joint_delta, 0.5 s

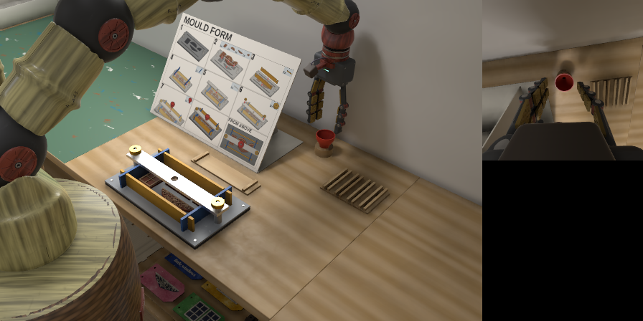R joints -37 52 17 52 0 59 1, 655 472 100, -1 0 -100, 58 -81 0, 66. Torso joints 255. Base. Camera 319 -649 834, 8 79 -60, 100 -10 1

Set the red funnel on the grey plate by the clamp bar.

R503506506501501486497500 B500500500
